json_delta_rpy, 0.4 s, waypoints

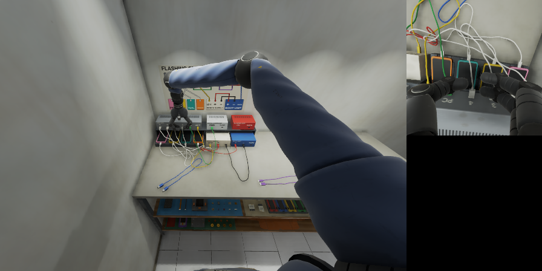R 940 24 162, 1 0 -100, 9 100 0, 22, tips 0 -23 159, 15 21 160, -15 22 160. Base. Camera 144 -15 761, 75 -12 -65, -15 -99 0

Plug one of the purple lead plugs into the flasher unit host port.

{"arm": {"position": {"x": -102.4, "y": -12.6, "z": 2.6}, "rotation": {"roll": 0.0, "pitch": 0.2, "yaw": 4.3}, "grip": 0.17, "thumb": {"thumb_x": 0.0, "thumb_y": -2.0, "thumb_z": 0.0}, "index": {"index_x": 0.0, "index_y": 2.0, "index_z": 0.0}, "middle": {"middle_x": 0.0, "middle_y": 2.0, "middle_z": 0.0}}, "base": {"forward": 0.0, "left": 0.1, "turn_left": 0.0}}
